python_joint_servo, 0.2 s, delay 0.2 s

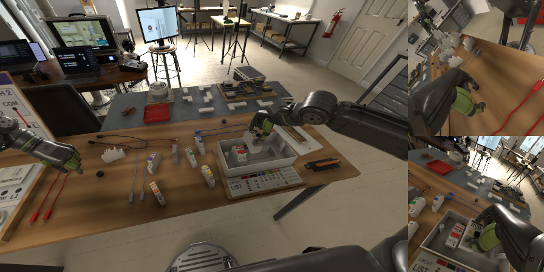R joints 75 77 -73 124 70 -58 53, 448 -260 167, -1 25 -97, 100 4 0, 25, tips 13 18 124, 15 72 125, 6 45 63, -10 43 56, -22 41 51. L joints 58 57 -48 58 103 -104 -105, 456 429 76, 0 1 -100, 25 97 1, 28, tips 15 -17 124, 15 -77 125, 6 -44 74, -10 -40 66, -21 -39 60. Torso joints 443. Camera 102 -13 562, 68 -11 -73, -16 -99 0
right.servo_j([1.315, 1.353, -1.279, 2.162, 1.229, -1.019, 0.928])
right.gripper.move(0.025)
right.move_thumb(0.013, 0.018, 0.124)
right.move_index(0.015, 0.072, 0.125)
right.move_middle(0.006, 0.045, 0.063)
right.move_ring(-0.010, 0.043, 0.056)
right.move_little(-0.022, 0.041, 0.051)
left.servo_j([1.017, 0.992, -0.834, 1.010, 1.802, -1.823, -1.829])
left.gripper.move(0.028)
left.move_thumb(0.015, -0.017, 0.124)
left.move_index(0.015, -0.077, 0.125)
left.move_middle(0.006, -0.044, 0.074)
left.move_ring(-0.010, -0.040, 0.066)
left.move_little(-0.021, -0.039, 0.060)
torso.move(0.443)

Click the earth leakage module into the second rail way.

right.servo_j([1.279, 1.345, -1.296, 2.160, 1.177, -0.988, 0.958])
right.gripper.move(0.010)
right.move_thumb(0.016, 0.042, 0.118)
right.move_index(0.018, 0.049, 0.119)
right.move_middle(0.006, 0.045, 0.064)
right.move_little(-0.021, 0.041, 0.051)
left.gripper.move(0.029)
left.move_middle(0.006, -0.044, 0.075)
left.move_ring(-0.010, -0.041, 0.066)
